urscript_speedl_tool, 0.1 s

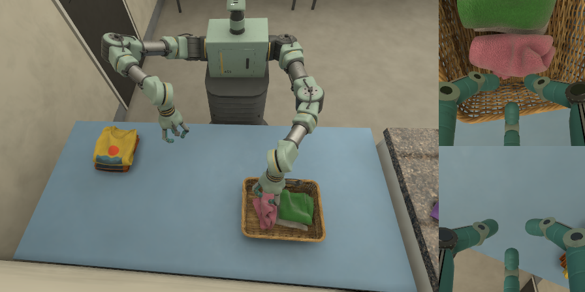R -242 826 530, -1 100 -8, -100 0 8, 36, tips 0 -26 146, 23 13 146, -23 13 146. L 126 901 284, -7 99 -16, 40 -12 -91, 33, tips 0 24 146, 21 -12 145, -22 -12 145. Base. Camera 1835, -6 87 49, 100 7 0

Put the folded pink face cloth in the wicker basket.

speedl(in_tool([0.000, 0.000, 0.000, 0.00, 0.00, 0.00]), a=5) # right
rq_move(190) # right
set_thumb([0.000, 0.000, 0.000]) # right
set_index([0.000, 0.000, 0.000]) # right
set_middle([0.000, 0.000, 0.000]) # right
speedl(in_tool([0.000, -0.025, 0.079, 0.01, 0.05, -0.06]), a=5) # left
rq_move(188) # left
set_thumb([0.000, 0.090, 0.033]) # left
set_index([0.097, -0.054, 0.047]) # left
set_middle([-0.100, -0.059, 0.047]) # left
set_base([0.000, 0.000, 0.00])
